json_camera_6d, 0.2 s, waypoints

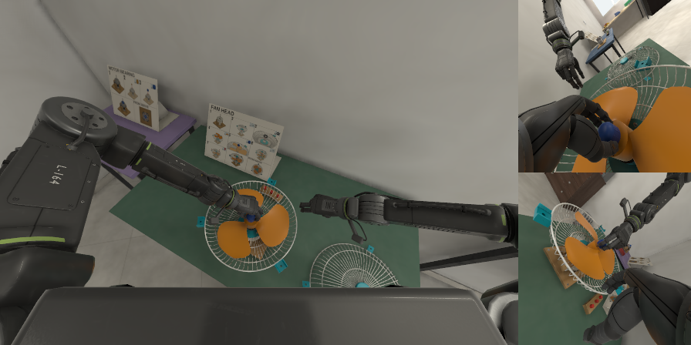R 192 139 610, -2 32 95, -96 -26 7, 64, tips 13 1 105, 19 77 106, 6 78 106, -8 34 56, -18 33 50. L -30 161 626, 6 58 81, -100 1 7, 23, tips 13 -20 104, 21 -56 105, 4 -56 105, -8 -34 50, -18 -33 45. Base. Head 0 54. Camera 789, 0 -58 -81
{"right": {"position": [0.192, 0.139, 0.610], "rotation": [-0.266, 0.912, -0.313, -0.964, -0.258, 0.068], "gripper": 0.064, "thumb": [0.013, 0.001, 0.105], "index": [0.019, 0.077, 0.106], "middle": [0.006, 0.078, 0.106], "ring": [-0.008, 0.034, 0.056], "little": [-0.018, 0.033, 0.050]}, "left": {"position": [-0.030, 0.161, 0.626], "rotation": [-0.036, 0.815, -0.578, -0.997, 0.008, 0.073], "gripper": 0.023, "thumb": [0.013, -0.020, 0.104], "index": [0.021, -0.056, 0.105], "middle": [0.004, -0.056, 0.105], "ring": [-0.008, -0.034, 0.050], "little": [-0.018, -0.033, 0.045]}, "base": [0.000, 0.000, 0.000], "head": [0.001, 0.949]}

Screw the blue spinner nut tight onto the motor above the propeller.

{"right": {"position": [0.193, 0.139, 0.610], "rotation": [-0.266, 0.912, -0.313, -0.964, -0.258, 0.067], "gripper": 0.064, "thumb": [0.013, 0.001, 0.105], "index": [0.020, 0.077, 0.105], "middle": [0.006, 0.079, 0.106], "ring": [-0.008, 0.034, 0.056], "little": [-0.018, 0.033, 0.050]}, "left": {"position": [-0.030, 0.161, 0.625], "rotation": [-0.636, 0.643, -0.427, -0.770, -0.491, 0.409], "gripper": 0.008, "thumb": [0.015, -0.046, 0.095], "index": [0.019, -0.045, 0.101], "middle": [0.005, -0.044, 0.100], "ring": [-0.008, -0.034, 0.049], "little": [-0.018, -0.034, 0.044]}, "base": [0.000, 0.000, 0.000], "head": [0.004, 0.950]}
